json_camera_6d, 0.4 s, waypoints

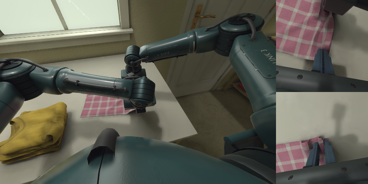R -23 -24 574, -3 53 85, 99 -7 8, 13. L -2 59 477, -7 28 96, 99 -12 11, 1. Base. Head -14 48. Camera 1229, 0 -66 -75
{"right": {"position": [-0.023, -0.024, 0.574], "rotation": [-0.099, -0.847, 0.522, 0.995, -0.068, 0.079], "gripper": 0.013}, "left": {"position": [-0.002, 0.059, 0.477], "rotation": [-0.149, -0.952, 0.266, 0.986, -0.124, 0.108], "gripper": 0.001}, "base": [0.000, 0.000, 0.000], "head": [-0.241, 0.846]}

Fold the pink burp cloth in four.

{"right": {"position": [-0.022, -0.021, 0.577], "rotation": [-0.101, -0.848, 0.520, 0.995, -0.075, 0.070], "gripper": 0.005}, "left": {"position": [-0.002, 0.059, 0.478], "rotation": [-0.149, -0.952, 0.267, 0.986, -0.124, 0.108], "gripper": 0.000}, "base": [0.000, 0.000, 0.000], "head": [-0.240, 0.846]}
